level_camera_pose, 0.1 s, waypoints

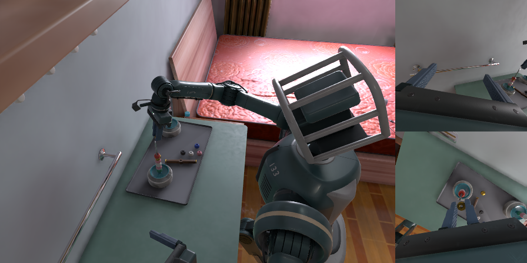R -159 725 771, -18 98 -11, -50 1 87, 19. L -134 611 263, -86 14 49, 51 16 85, 110. Base. Camera 1769, 0 68 74, 100 0 0
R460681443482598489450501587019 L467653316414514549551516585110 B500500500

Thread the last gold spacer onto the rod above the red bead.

R458682441482598489451501587000 L466653316
